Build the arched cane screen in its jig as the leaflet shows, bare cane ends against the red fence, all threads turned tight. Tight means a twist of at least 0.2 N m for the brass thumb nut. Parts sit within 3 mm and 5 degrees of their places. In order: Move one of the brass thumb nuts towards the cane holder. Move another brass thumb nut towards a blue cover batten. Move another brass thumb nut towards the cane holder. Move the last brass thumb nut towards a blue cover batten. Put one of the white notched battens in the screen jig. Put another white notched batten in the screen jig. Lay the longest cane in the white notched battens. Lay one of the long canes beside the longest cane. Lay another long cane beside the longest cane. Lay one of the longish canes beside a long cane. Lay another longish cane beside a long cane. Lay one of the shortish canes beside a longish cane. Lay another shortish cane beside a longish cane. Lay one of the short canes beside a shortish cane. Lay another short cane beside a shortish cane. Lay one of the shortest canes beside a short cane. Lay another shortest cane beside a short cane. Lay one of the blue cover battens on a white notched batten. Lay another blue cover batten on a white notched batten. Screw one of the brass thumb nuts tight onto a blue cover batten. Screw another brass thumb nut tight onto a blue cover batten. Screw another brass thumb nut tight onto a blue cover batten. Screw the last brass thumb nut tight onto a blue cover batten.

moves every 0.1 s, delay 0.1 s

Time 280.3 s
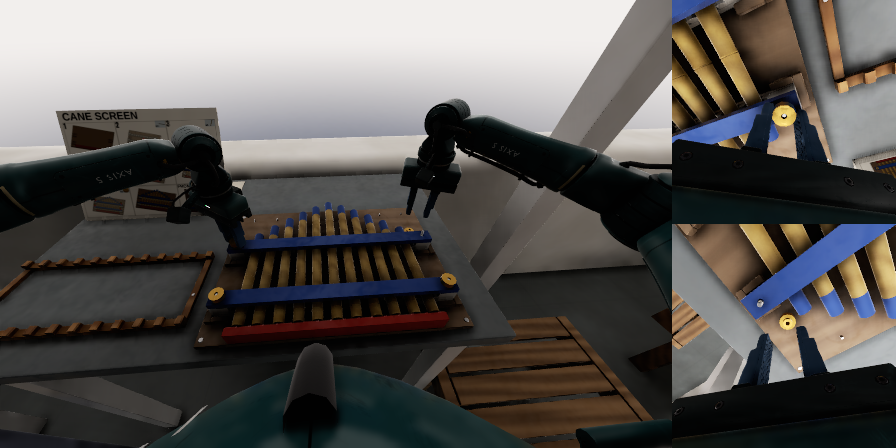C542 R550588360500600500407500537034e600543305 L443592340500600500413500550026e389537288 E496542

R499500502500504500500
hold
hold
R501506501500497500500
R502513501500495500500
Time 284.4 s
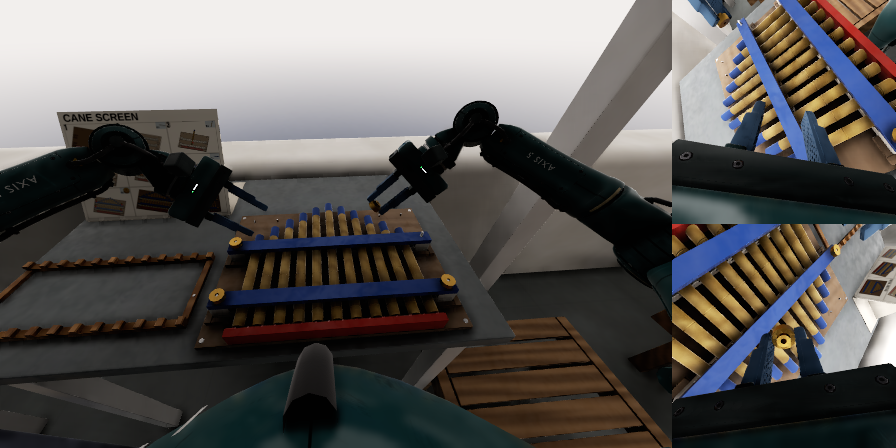C542 R517571345425566494437432537025e608556296 L465569333581559505467552421044e376544271 E496542

R465487481498500527500 L516487494468480474500
R466485481497500527500 L516487494467484474500
R467487481497500528500 L516488494465487474500
R468486482498500527500 L515488494464490474500
R471487483498500525500 L513488494464492476500
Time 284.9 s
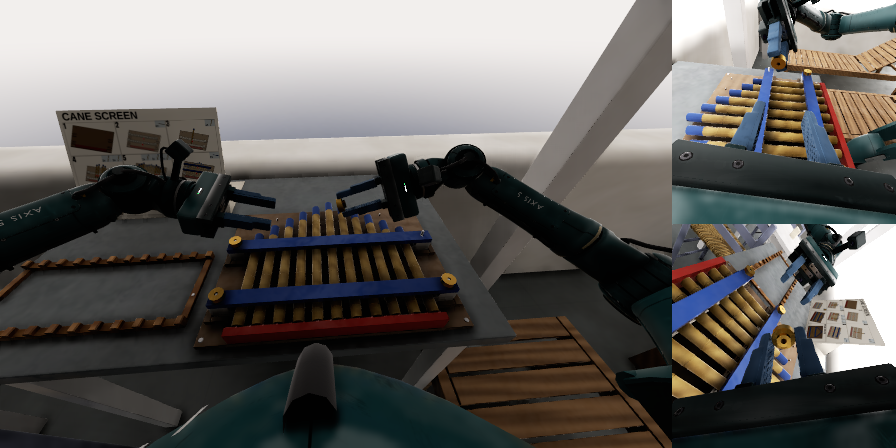C542 R499563335403523493476412540025e607570291 L473562330598519506507499400044e374551266 E496542

R477489486498500520500 L510491495467495481500
R484493491499500514500 L507494497474498486500
R491496495500500508500 L504496498484500492500
L501499500493500497500
R499499499500500501500 L500499500
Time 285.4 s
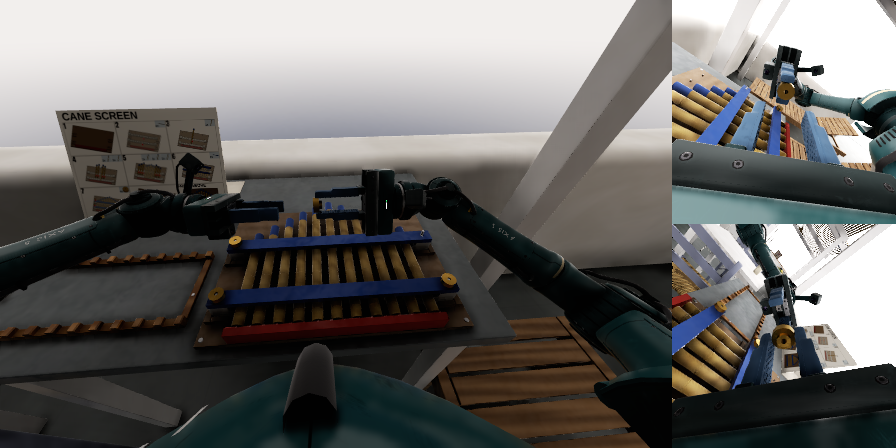C542 R491560330400500493497409541025e602580288 L476559329600500507506458409044e375555266 E496542

L500500500
R500500500
L503500500
L508499500
L517497501
L525496502e509500516
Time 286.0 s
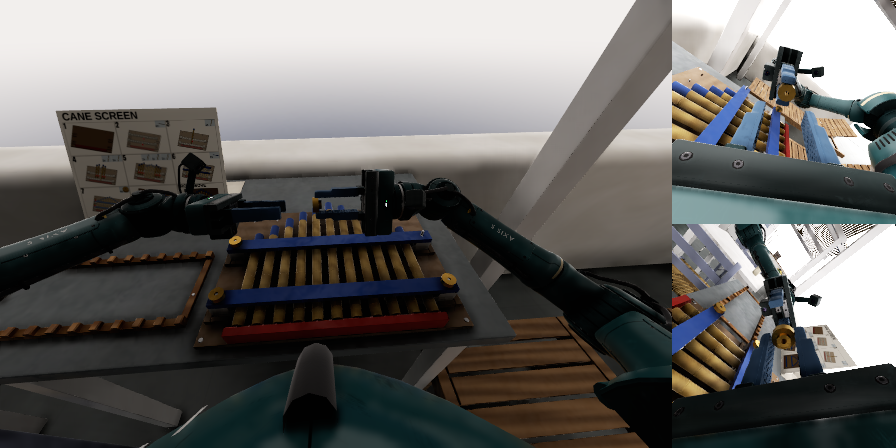C542 R491560330400500493497409541025e602580288 L479559329600500507507458409044e376556268 E496542

L527496502e510500517
L524497502e510500516
L519499502e508501512
L515500501e506500509
L510500501
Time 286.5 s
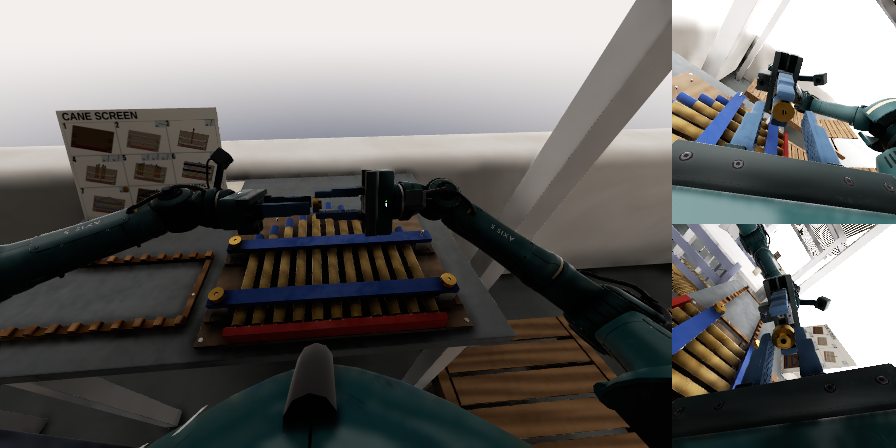C542 R491560330400500493497409541025e602580288 L491557330600500507506458409044e381556275 E496542

hold
hold
hold
L500500500500500500460
L500500500500500500460
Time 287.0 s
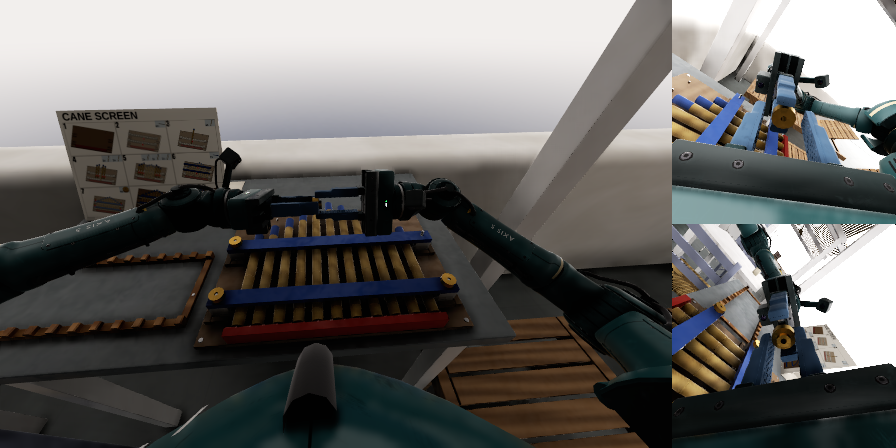C542 R491560330400500493497409541025e602580288 L493557330600500507507458409042e381556276 E496542

L500500500500500500460
L500500500500500500467
hold
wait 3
R500500500500500500517
hold
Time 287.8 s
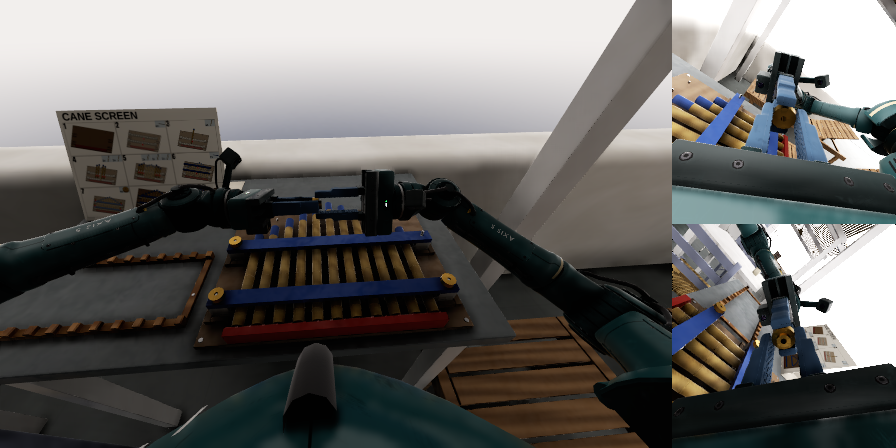C542 R491560330400500493497409541025e602580288 L493557330600500507507458409025e381556276 E496542

hold
hold
hold
hold
R503500500 L497500499
R510500501 L492500498
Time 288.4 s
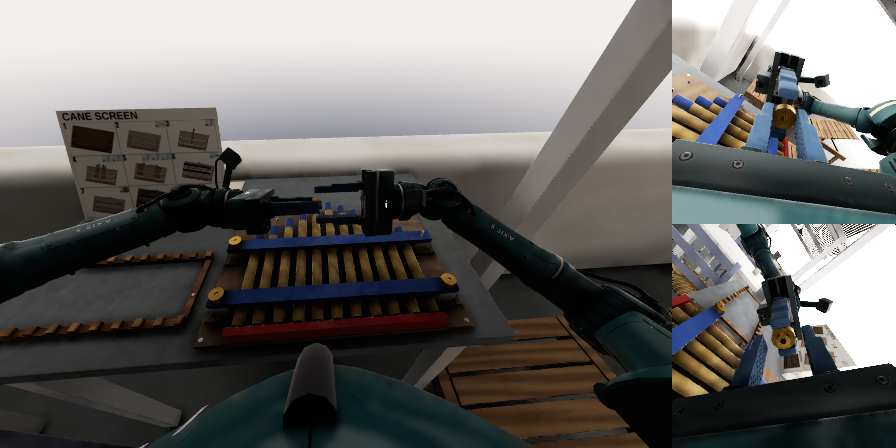C542 R491560330400500493497409541042e602580288 L493557330600500507507458409025e381556276 E496542

R521500501 L491502497500500503500
R533500502 L495505495499500510500
R539502501500500497500 L500509493498500517500
R538505498501500490500 L504513490498500523500
R532508494501499483500 L505515489498500526500
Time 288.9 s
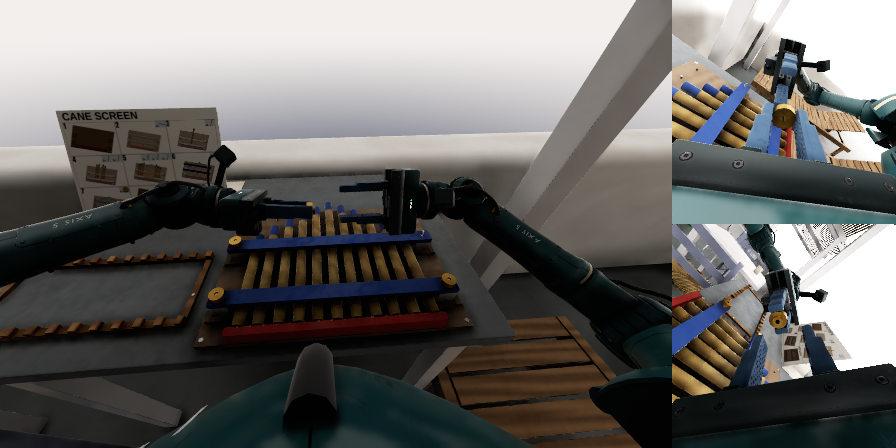C542 R506560331400503493494409542042e612576281 L490560328598517507514458410025e379544276 E496542

R527509491502499477500e525462495 L504515488498501528500
R525511490502500474500 L503515488498500528500
R525512490502500472500 L503515488498500528500
R525513490502500472500 L502514488498500528500e529441511
R526513490502500472500 L501514488498500528500e536442510
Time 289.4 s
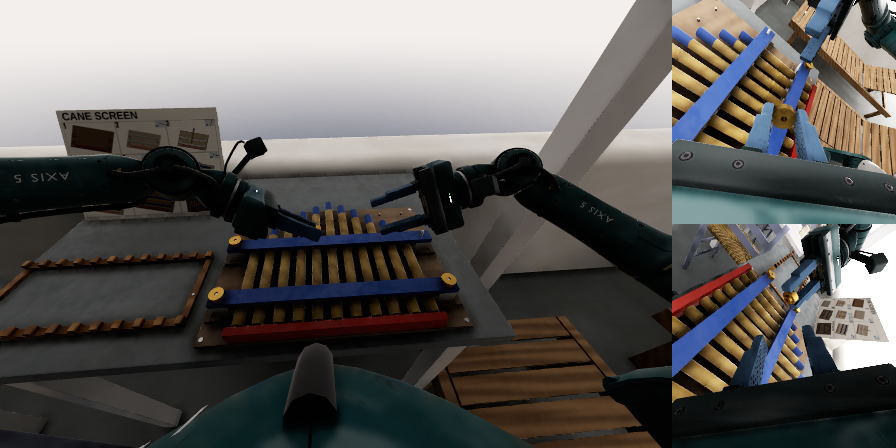C542 R520566326412546493455419539042e621558279 L493568321578563505532467411025e388515282 E496542

R527512489502499472500 L501513488498500528500e542447509
R527511489503499472500 L501513488498500528500e547453509
R527511490503499472500 L500512489498500528500e551459507
R528510490502500472500 L499512489498500527500e554465506
R529510490502500472500 L499512490498500527500e555473505
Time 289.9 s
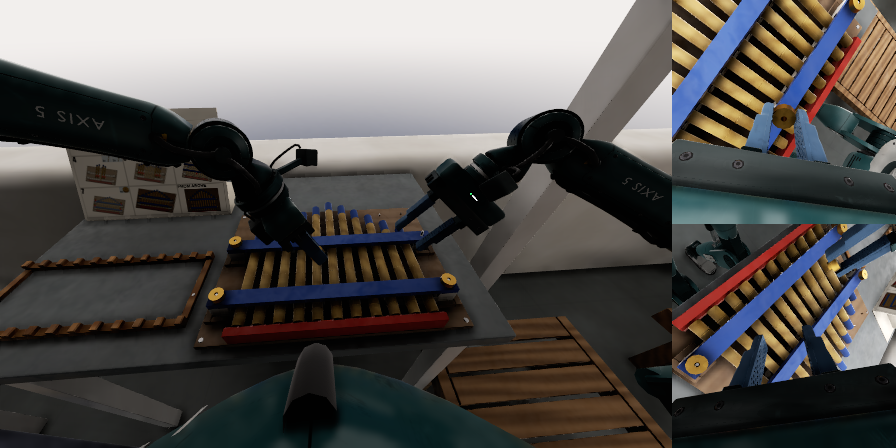C542 R535571321445584496421450536042e622550281 L493575315537593503545484412025e413492286 E496542

R529509489502500472500 L498511491498500527500e556480505
R528508490502500473500 L499514491498500522500
R526506491502500475500 L501519492499500513500
R521504493501499480500 L502522494499500506500
R515503496501499486500e496494506 L501519497
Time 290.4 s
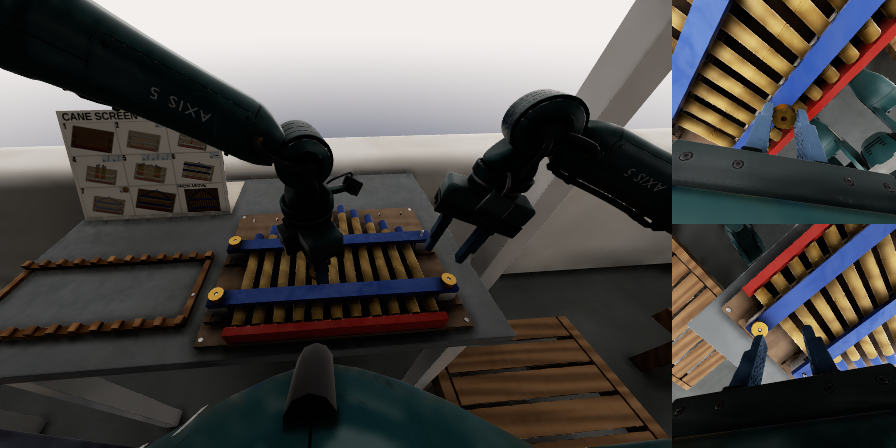C542 R549575316490599499407491535042e619546286 L493584311501600500549499413025e434487289 E496542

R508502498501500492500e498493503 L501512499
L500505499
R501500499
hold
L500500500
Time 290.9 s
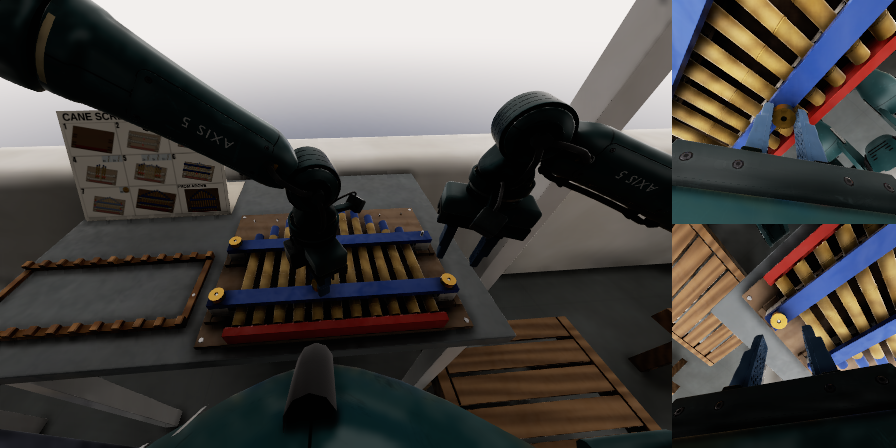C542 R553576315500600500406500535042e619544287 L493588310500600500549499413025e436489290 E496542

L500501500
L501503500
L501505500501500501500
L501506500
L501506500
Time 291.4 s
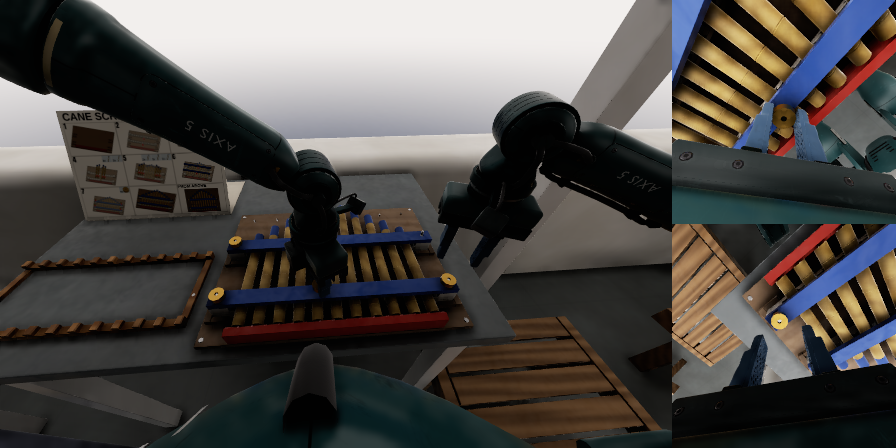C542 R553576315500600500406500535042e619544287 L493590310500600500549501413025e438489291 E496542

L500506500
L500505500
L500504500
L500504500
L500503500
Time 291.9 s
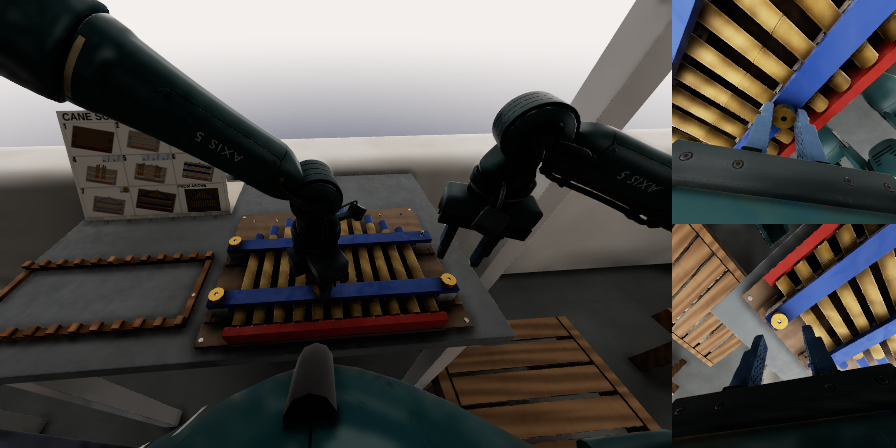C542 R552576315500600500406500535042e619544287 L493593310500600501549501413025e439490292 E496542

L500503500
L500500500
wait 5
L500500500500500500513
hold
hold
hold
hold
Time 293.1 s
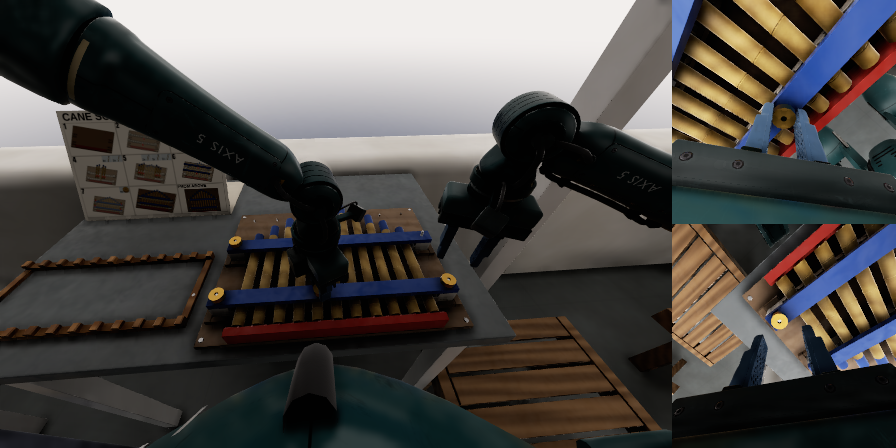C542 R552576315500600500406500535042e619544287 L493593310500600501549501413030e439490292 E496542

hold
R497500500500500500496 L500497500
R493500499 L500490500
R485500499e491491511 L497479500
R475500498e487485517 L493467499
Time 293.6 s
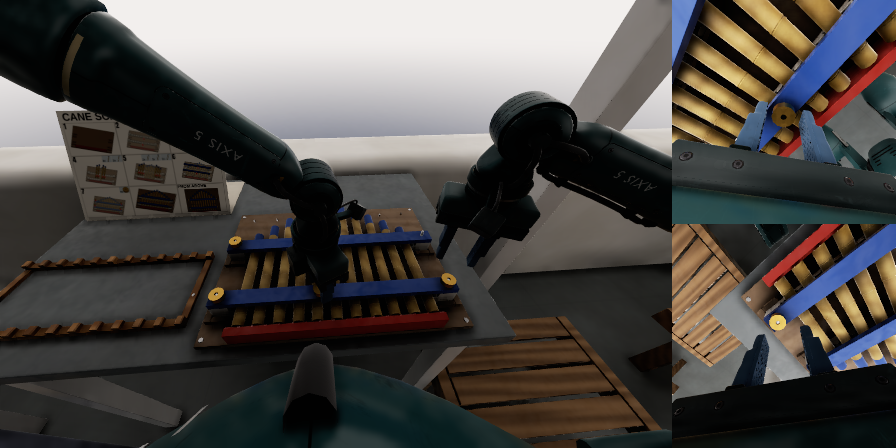C542 R550576315500600500406500535038e617543289 L493590310500600500549501413038e436488290 E496542

R465500497e478486525 L481467496
R458500496e470491531 L464477491
R454500496 L451488488499500500500
R453500497e461487529 L446493487
R453501497500500500500e459486527 L445496487e439513476
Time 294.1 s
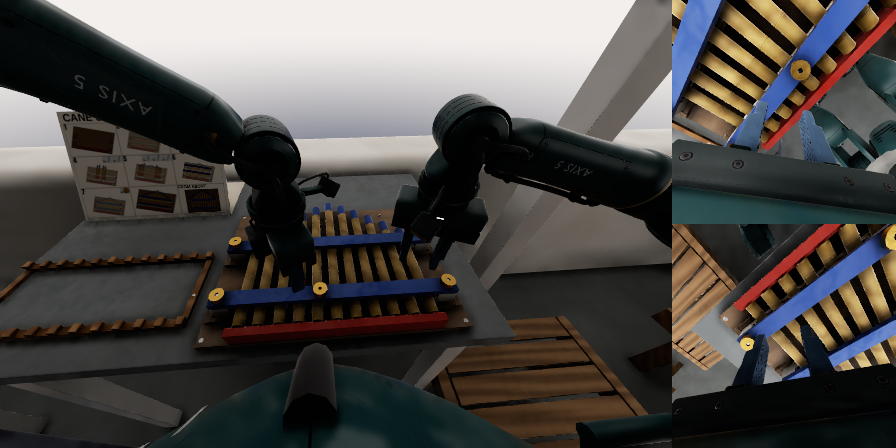C542 R530576313500600500406500535038e601537304 L477578306500600500549500413038e415484278 E496542

R454500496e456490524 L446496487e432528477
R453500496500500500500 L446496488e431538474
R453500497 L445496488e435546469
R456500497 L447496488500500500500e443549464
R461500497500500500500 L451497489e454548462
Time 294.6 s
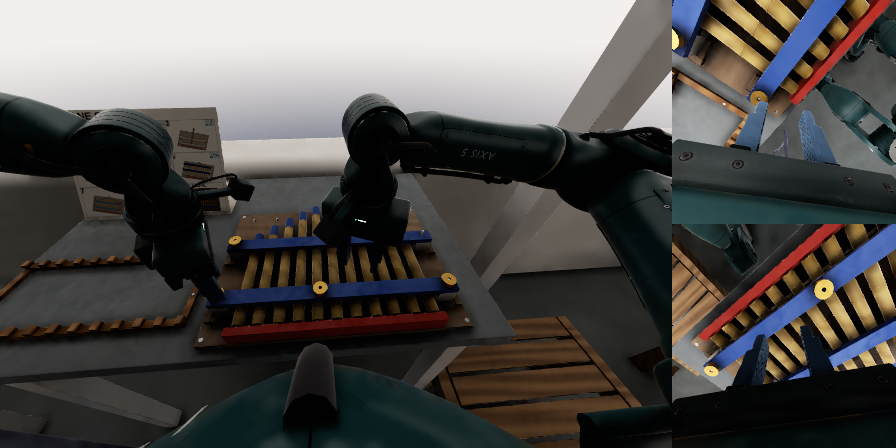C542 R505576311500600500406500535038e577533315 L448575300501600500549500413038e381504263 E496542

R470500498 L461497492e469540469
R480500499 L473498494e483524478
R490500500 L485499497e493510488
L494499499e498503496
R499500500
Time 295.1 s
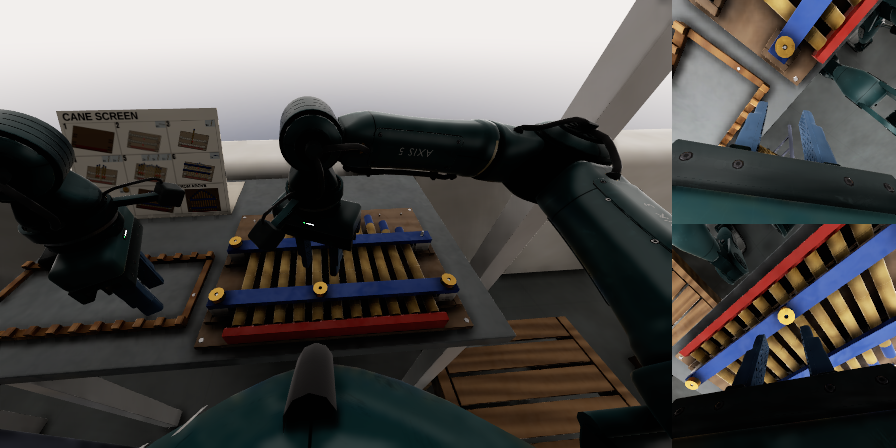C542 R493576310500600500406500535038e567532317 L433574296501600500549500413038e371516252 E496542

hold
hold
R500505500
R500511500
R499521499
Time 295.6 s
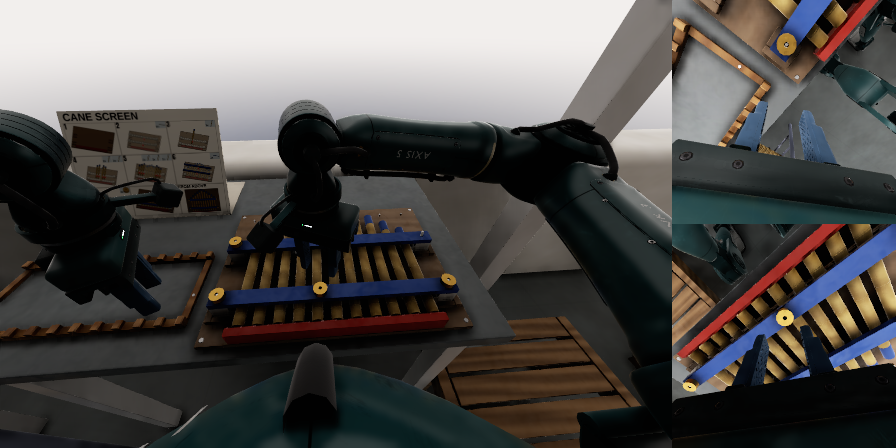C542 R493578310500600500406500535038e567533317 L432574296500600500549500413038e371516252 E496542

R498528499
R498529499
R499526500
R500520500
R500513500
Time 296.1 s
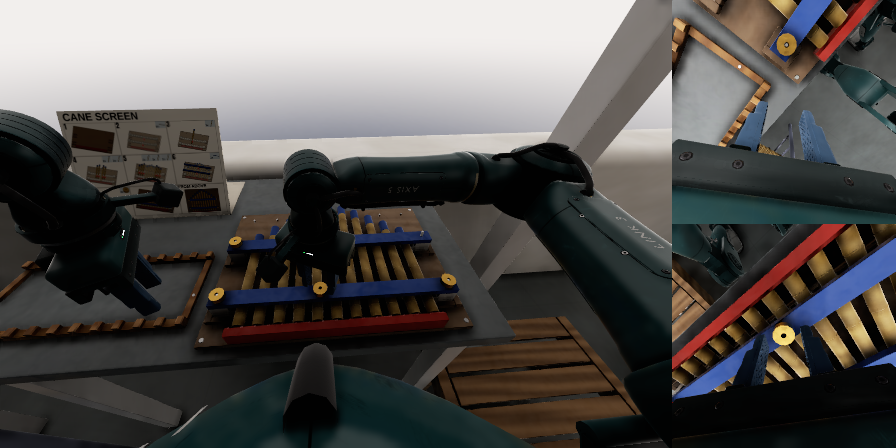C542 R492592310500600500406500534038e567541317 L432574296500600500549500413038e371516252 E496542

R500507500
hold
hold
R500499500499500501462
hold
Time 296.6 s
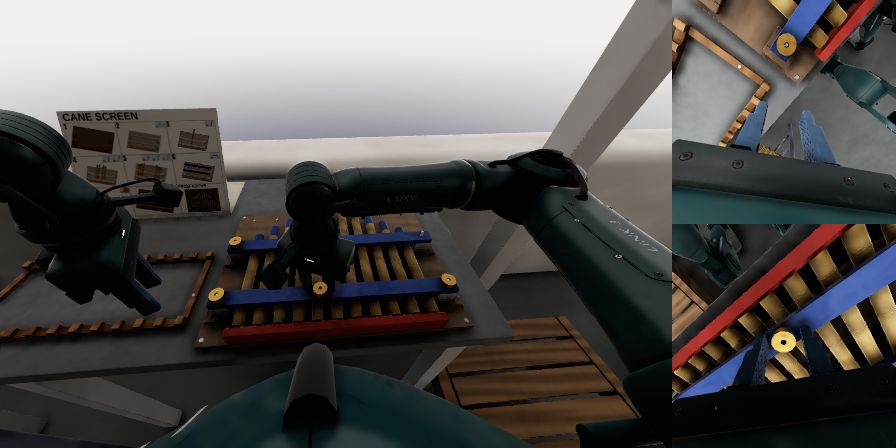C542 R492594310500600500406500534035e568542317 L432574296500600500549500413038e371516252 E496542

R500500500500500500500
hold
hold
hold
R500495500
R501489501
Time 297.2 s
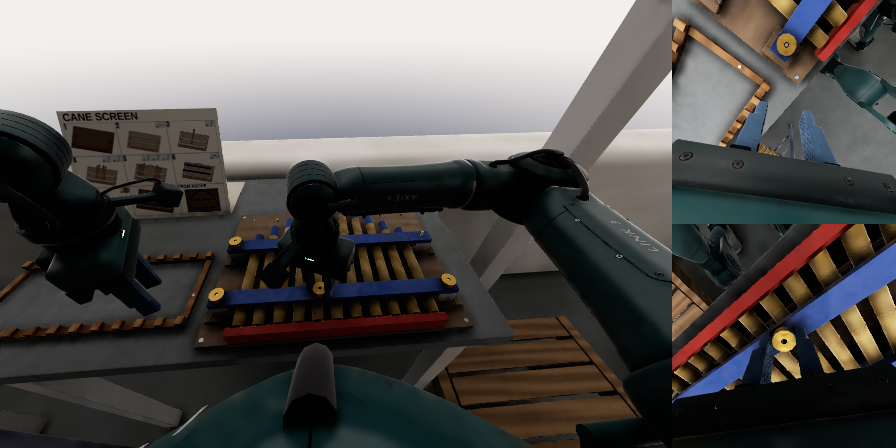C542 R492593310500600500406500534026e567541317 L432574296500600500549500413038e371516252 E496542

R508484506
R518484512
R530490521500497500500
R538497527500494500500
R542500530500490500500
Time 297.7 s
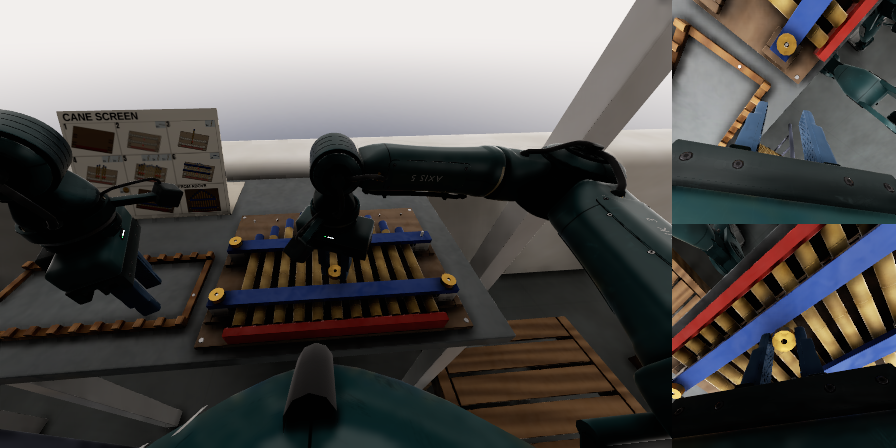C542 R504587318500600500405500531026e579539315 L432574296500600500549500413038e371516252 E496542

R542500530500487500500
R542500530500485500500
R542500530500485500500
R542500530501485500500
R542500530501485500500
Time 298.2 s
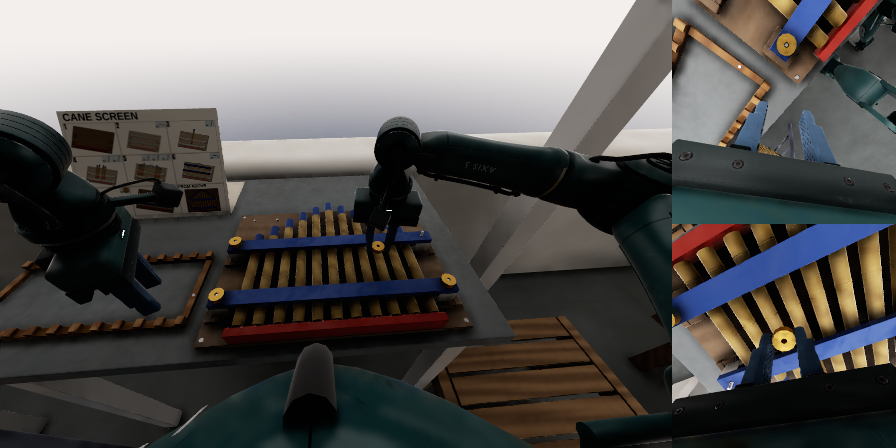C542 R527587334500600500400500505026e597540307 L432574296501600500549500413038e371516252 E496542

R542501530501485500500
R541501530500485500500
R538500528500485500500
R533500524501486500500
R524500517501488500500
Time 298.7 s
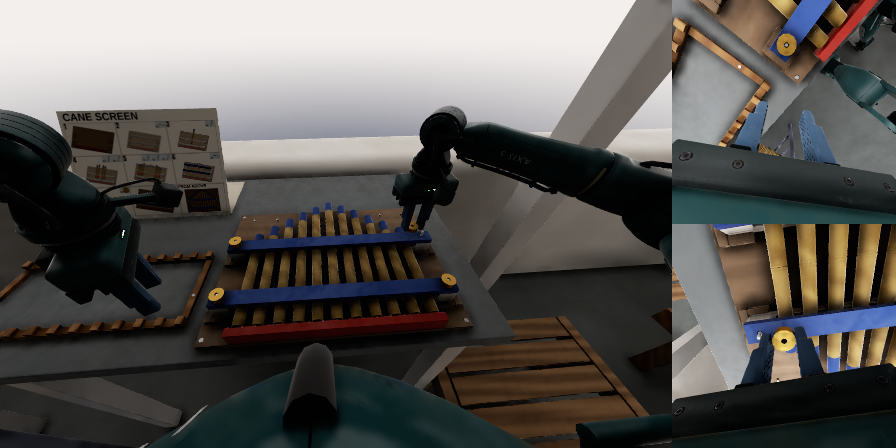C542 R547588349500600499402500478026e605540301 L432574296500600500549500413038e371516252 E496542

R515500511501491500500
R507499505
hold
R500500500500500500500
R499500500
hold
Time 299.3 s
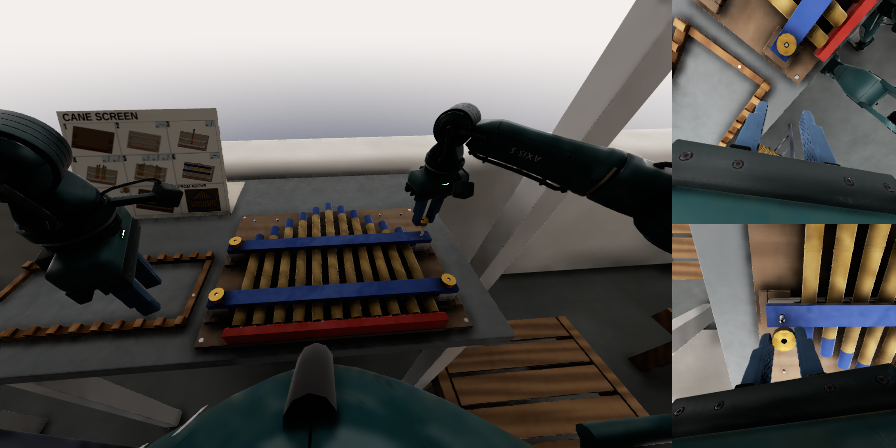C542 R552588352500600500404500470026e606540300 L432574296500600500549500413038e371516252 E496542

R500500497
R501500495
R502501494
R501501494
R501502495
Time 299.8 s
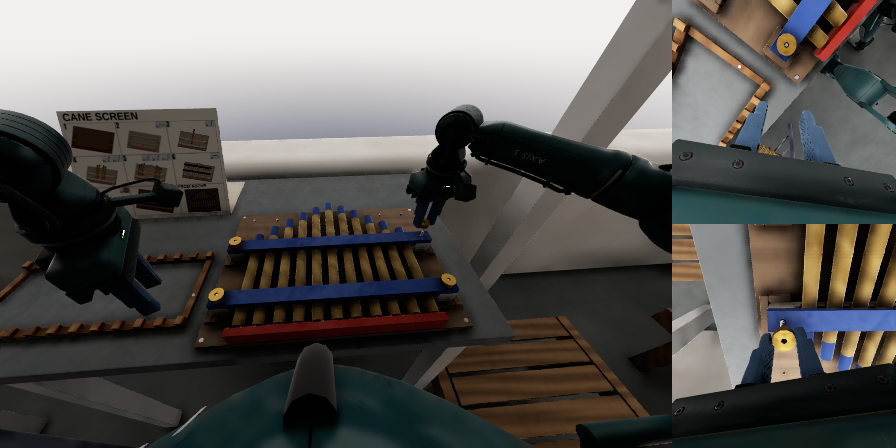C542 R552588349500600500404500471026e608541299 L432574296500600500549500413038e371516252 E496542

R501503496
R501504498
R501505499
R500505500
R500505500
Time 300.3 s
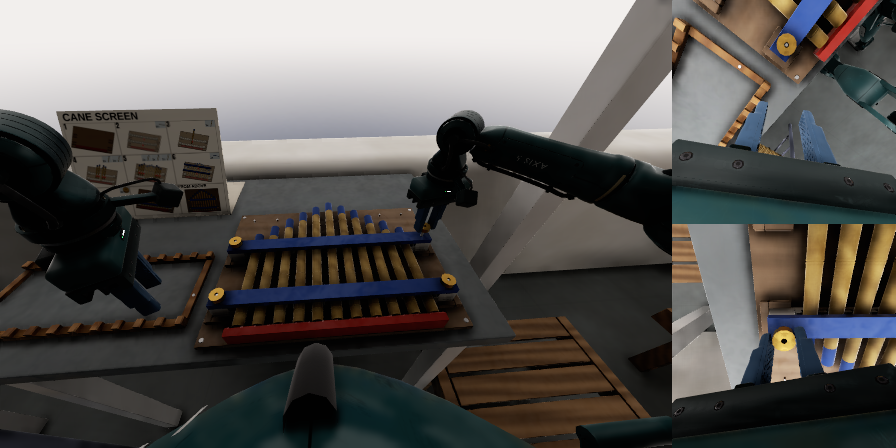C542 R552590348500600500404500471026e609541298 L432574296500600500549500413038e371516252 E496542

R500504500
R500504500
R500504500
R500504500
hold
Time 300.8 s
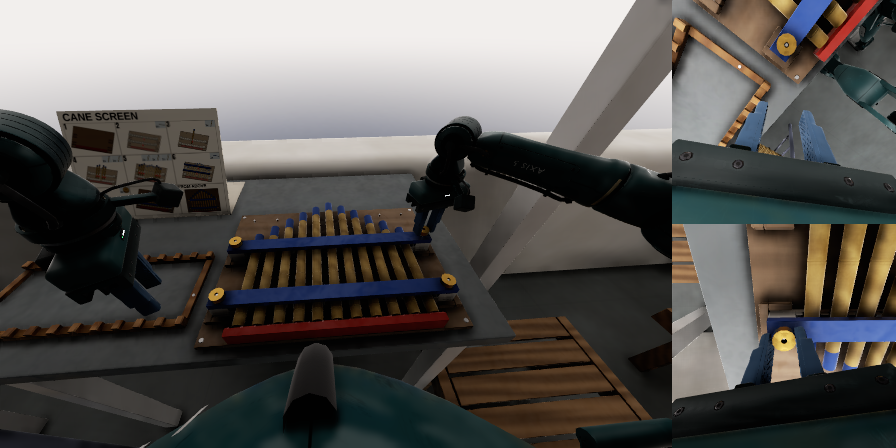C542 R552593348500600500404500470026e609542298 L432574296500600500549500413038e371516252 E496542

hold
R500500500499524500500e499496501
R500500500499549500500
R500500500499559500500
R500500500499560500500
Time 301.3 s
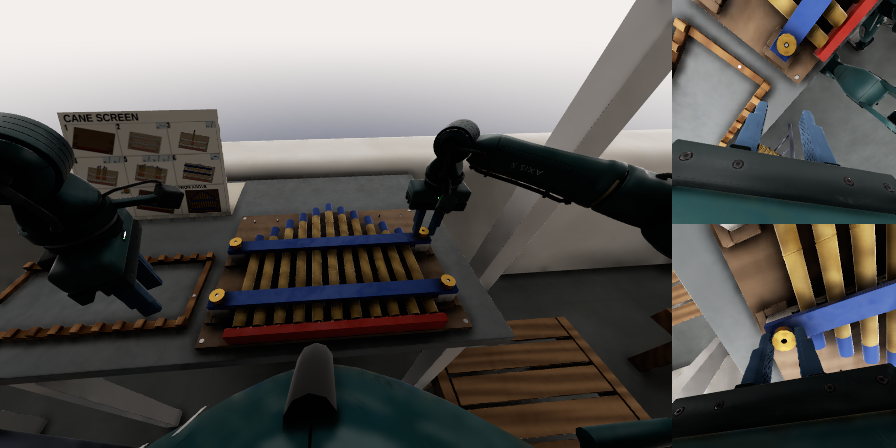C542 R552593348500600500403500525026e609542298 L433575296500600500549500413038e371516252 E496542

R500500500499560500500
R500500500499560500500
R500500500499560499500
R500500500499560499500
R500500500499561499500e499498501
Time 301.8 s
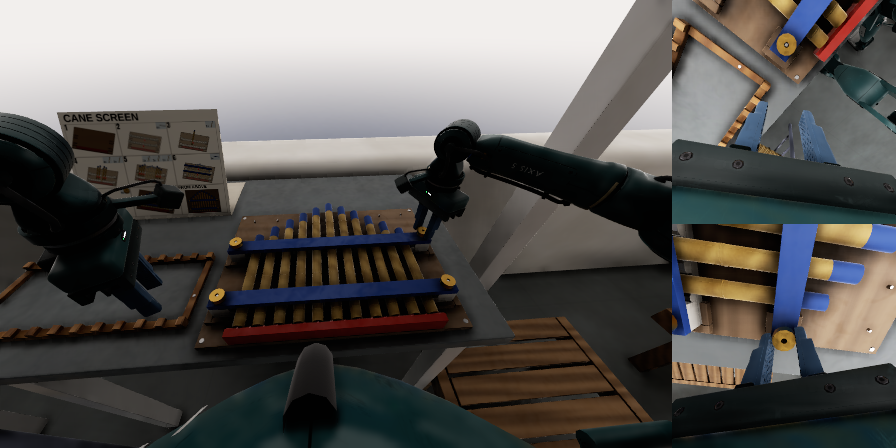C542 R552593348500600500478500598026e609543298 L432575296500600500549500413038e371516252 E496542

R500500500499561499500
R500500500498560500500
R500500499498560500500
R500500499498561500500
R500500499499560500500
